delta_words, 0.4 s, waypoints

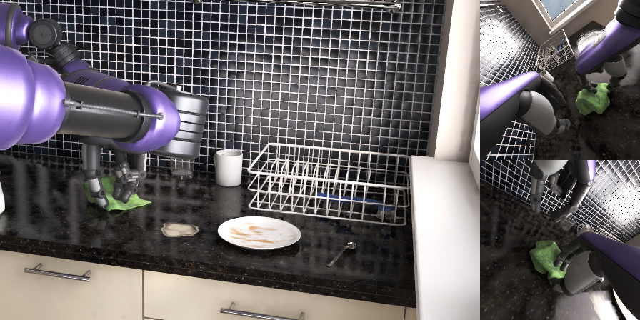R -316 580 1648, 3 100 5, 59 -6 81, 36, tips 27 51 218, 41 113 220, 11 113 219, -17 70 116, -37 69 104. L -378 479 1822, 0 100 0, -100 0 -3, 45, tips 26 -47 218, 41 -117 220, 11 -117 219, -17 -70 115, -37 -69 104. Camera 614, 1 27 96, 100 -4 0

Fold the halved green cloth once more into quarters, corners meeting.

R down 1 near 1 tipaway 0 close 12t500506500i500492500m500493500r500500499l500500500 L right 0t500500500m500500500r500500500l500500500
